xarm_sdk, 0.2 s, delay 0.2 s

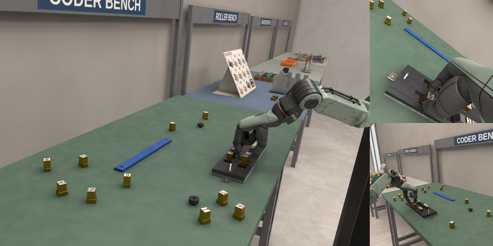R 525 -214 910, 4 -5 -100, 41 -91 7, 4, tips 20 40 148, 21 72 150, 8 54 75, -13 51 67. Base. Camera 1328 419 1323, -62 -72 -31, -78 62 9
arm.set_servo_cartesian([524.8, -213.9, 910.5, 176.3, -1.0, 24.6])
arm.set_gripper_position(32)
arm.move_thumb(19.8, 39.8, 148.4)
arm.move_index(21.3, 72.3, 150.0)
arm.move_middle(8.5, 54.2, 75.5)
arm.move_ring(-13.5, 51.3, 67.1)
base.move(0.0, 0.0, 0.0)

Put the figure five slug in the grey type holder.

arm.set_servo_cartesian([524.9, -213.9, 903.4, 176.3, -1.0, 24.6])
arm.set_gripper_position(47)
arm.move_thumb(19.7, 38.4, 148.5)
arm.move_index(21.2, 73.5, 150.0)
arm.move_middle(8.4, 53.9, 76.2)
arm.move_ring(-13.5, 51.3, 67.0)
base.move(0.1, 0.0, 0.0)
